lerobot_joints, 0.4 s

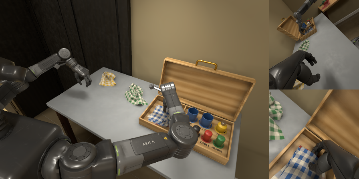R joints 78 55 -77 75 65 -66 38, 589 -408 34, -16 4 -99, 95 -26 -17, 30, tips 15 24 124, 24 70 125, 6 69 125, -10 40 66, -22 40 59. L joints 83 30 -66 60 105 -85 -62, 577 152 122, 0 1 -100, 1 100 1, 36, tips 15 -21 124, 23 -73 125, 6 -73 125, -10 -40 66, -21 -39 60. Torso joints 278. Base. Camera -118 -426 724, 75 24 -62, 29 -96 -1
{"right_j1.pos": 77.6, "right_j2.pos": 55.1, "right_j3.pos": -76.7, "right_j4.pos": 74.6, "right_j5.pos": 65.0, "right_j6.pos": -65.8, "right_j7.pos": 37.7, "right_grip.pos": 31, "right_thumb_x.pos": 14.9, "right_thumb_y.pos": 24.2, "right_thumb_z.pos": 124.3, "right_index_x.pos": 24.0, "right_index_y.pos": 69.6, "right_index_z.pos": 125.3, "right_middle_x.pos": 6.5, "right_middle_y.pos": 69.0, "right_middle_z.pos": 124.8, "right_ring_x.pos": -10.1, "right_ring_y.pos": 40.3, "right_ring_z.pos": 66.1, "right_little_x.pos": -21.6, "right_little_y.pos": 39.6, "right_little_z.pos": 59.2, "left_j1.pos": 82.9, "left_j2.pos": 29.9, "left_j3.pos": -65.8, "left_j4.pos": 59.9, "left_j5.pos": 105.1, "left_j6.pos": -84.5, "left_j7.pos": -62.3, "left_grip.pos": 38, "left_thumb_x.pos": 14.9, "left_thumb_y.pos": -21.4, "left_thumb_z.pos": 124.5, "left_index_x.pos": 23.4, "left_index_y.pos": -72.6, "left_index_z.pos": 125.5, "left_middle_x.pos": 5.9, "left_middle_y.pos": -72.6, "left_middle_z.pos": 125.4, "left_ring_x.pos": -9.6, "left_ring_y.pos": -40.1, "left_ring_z.pos": 66.2, "left_little_x.pos": -21.3, "left_little_y.pos": -39.0, "left_little_z.pos": 59.5, "t1.pos": 277.9, "forward.pos": 0.0, "left.pos": 0.0, "turn_left.pos": 0.0}

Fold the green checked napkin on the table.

{"right_j1.pos": 80.1, "right_j2.pos": 55.5, "right_j3.pos": -77.9, "right_j4.pos": 75.0, "right_j5.pos": 66.2, "right_j6.pos": -66.8, "right_j7.pos": 37.6, "right_grip.pos": 31, "right_thumb_x.pos": 14.7, "right_thumb_y.pos": 23.9, "right_thumb_z.pos": 123.9, "right_index_x.pos": 24.2, "right_index_y.pos": 69.4, "right_index_z.pos": 125.7, "right_middle_x.pos": 6.5, "right_middle_y.pos": 68.9, "right_middle_z.pos": 124.8, "right_ring_x.pos": -10.1, "right_ring_y.pos": 40.2, "right_ring_z.pos": 66.5, "right_little_x.pos": -20.7, "right_little_y.pos": 38.6, "right_little_z.pos": 59.3, "left_j1.pos": 82.9, "left_j2.pos": 30.0, "left_j3.pos": -65.8, "left_j4.pos": 59.9, "left_j5.pos": 105.1, "left_j6.pos": -84.5, "left_j7.pos": -62.3, "left_grip.pos": 37, "left_thumb_x.pos": 14.8, "left_thumb_y.pos": -21.7, "left_thumb_z.pos": 124.4, "left_index_x.pos": 23.3, "left_index_y.pos": -71.8, "left_index_z.pos": 125.5, "left_middle_x.pos": 5.9, "left_middle_y.pos": -72.6, "left_middle_z.pos": 125.4, "left_ring_x.pos": -9.6, "left_ring_y.pos": -40.7, "left_ring_z.pos": 66.0, "left_little_x.pos": -21.1, "left_little_y.pos": -39.3, "left_little_z.pos": 60.0, "t1.pos": 277.9, "forward.pos": 0.0, "left.pos": 0.0, "turn_left.pos": 0.0}
